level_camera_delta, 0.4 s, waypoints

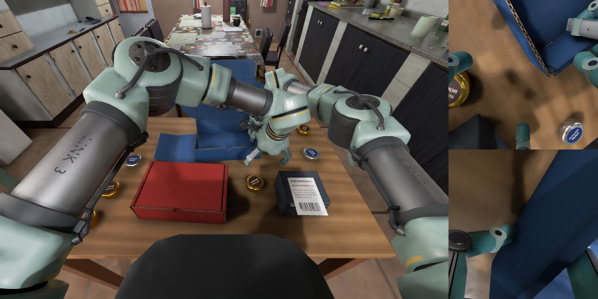R 121 496 559, -19 98 1, -98 -19 -6, 3, tips 0 -17 143, 6 3 142, -5 3 142. L 133 441 423, -2 93 37, -6 -38 92, 115, tips 0 65 147, 57 -33 147, -57 -33 147. Base. Head 0 45. Camera 517, 0 71 70, 100 0 0

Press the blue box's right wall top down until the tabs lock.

R500502500500500500510t500518491i476486480m523486480 L503525500500499500501t500499500i500500500m500500500 B500500500
